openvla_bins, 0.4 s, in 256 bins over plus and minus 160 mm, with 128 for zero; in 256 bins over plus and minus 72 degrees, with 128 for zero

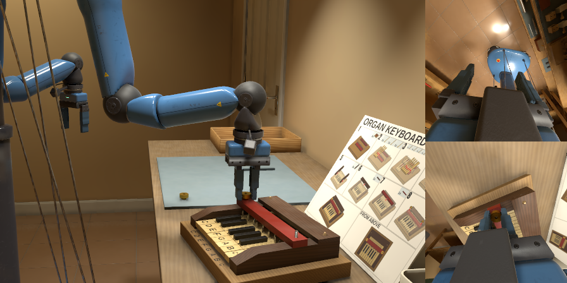R 77 122 1094, -2 98 22, 99 -1 16, 23. L -487 -51 1660, -2 98 21, 82 14 -56, 94. Base. Camera 1300, 2 -98 -21

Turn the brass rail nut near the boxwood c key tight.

128 128 128 126 210 146 49 128 128 128 128 128 128 255 128 128 128
